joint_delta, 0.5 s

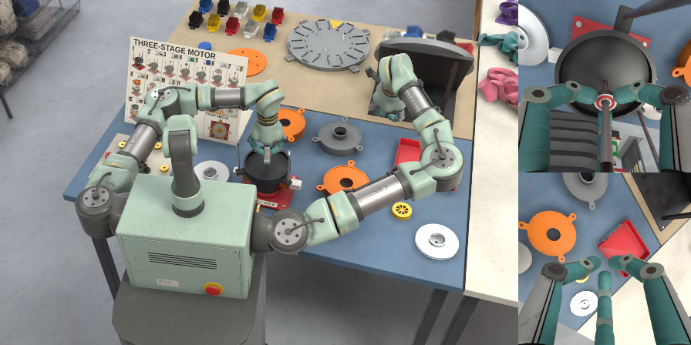R joints 128 65 -112 95 -118 98 -106, 541 -452 1108, 40 -6 -91, 20 -97 15, 12, tips 0 -14 147, 13 7 146, -12 7 147. L joints 92 -5 -88 77 -126 113 -8, 475 -117 953, 1 0 -100, 60 -80 0, 21, tips 0 20 132, 16 -9 132, -16 -9 132. Torso joints 341. Base. Camera -742 -261 2211, 67 9 -74, 13 -99 0

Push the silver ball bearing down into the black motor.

R501489499570496493463499t500500500i500500500m500500500 L591493536464537576439517t500509500i508495500m492495500 T502 B500500500
